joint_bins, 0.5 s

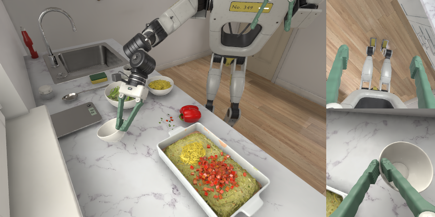R joints 93 32 -40 49 -42 -42 81, 910 -484 130, 71 -16 -68, -32 -94 -12, 2. L joints 169 8 -105 104 -70 49 -172, 432 40 370, 0 0 -100, 0 -100 0, 124. Torso joints 467. Camera 1353 -251 612, -76 -14 -64, -19 98 1

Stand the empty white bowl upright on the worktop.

127 129 72 127 167 113 98 0 128 128 128 128 128 128 128 255 128
